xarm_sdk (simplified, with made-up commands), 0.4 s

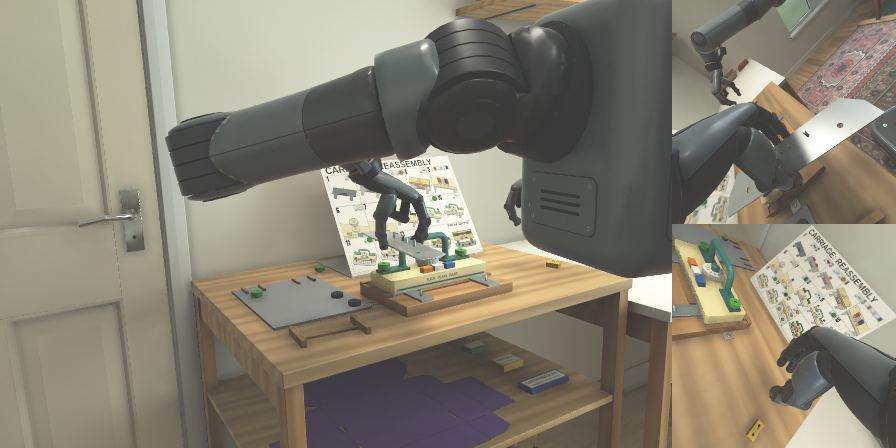R 704 -269 123, 0 -1 -100, 70 72 -1, 31, tips 17 23 124, 26 70 125, 6 71 125, -13 40 66. L 509 126 148, 2 -2 -100, -7 100 -2, 51, tips 17 -9 123, 26 -76 125, 6 -76 125, -14 -43 56. Base. Camera -379 467 356, 96 -23 -18, -24 -97 -4
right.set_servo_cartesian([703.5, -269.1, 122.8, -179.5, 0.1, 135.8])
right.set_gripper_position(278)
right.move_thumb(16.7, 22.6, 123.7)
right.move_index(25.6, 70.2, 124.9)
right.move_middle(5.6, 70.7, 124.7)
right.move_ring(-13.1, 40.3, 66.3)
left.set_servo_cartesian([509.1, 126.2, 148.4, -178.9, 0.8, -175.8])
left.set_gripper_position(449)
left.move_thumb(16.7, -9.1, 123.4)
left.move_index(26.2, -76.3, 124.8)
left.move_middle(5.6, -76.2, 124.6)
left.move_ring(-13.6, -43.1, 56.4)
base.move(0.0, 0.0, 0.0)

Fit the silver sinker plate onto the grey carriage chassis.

right.set_servo_cartesian([703.3, -269.1, 122.9, -179.6, 0.0, 135.8])
right.set_gripper_position(277)
right.move_thumb(16.9, 22.8, 123.8)
right.move_index(25.3, 69.7, 124.9)
right.move_middle(5.6, 70.8, 124.6)
right.move_ring(-13.4, 40.4, 65.7)
left.set_servo_cartesian([515.3, 97.8, 148.8, -179.2, 1.1, -192.8])
left.set_gripper_position(320)
left.move_thumb(18.3, -28.1, 121.4)
left.move_index(25.3, -67.3, 123.5)
left.move_middle(5.6, -67.2, 122.4)
left.move_ring(-13.4, -42.7, 56.8)
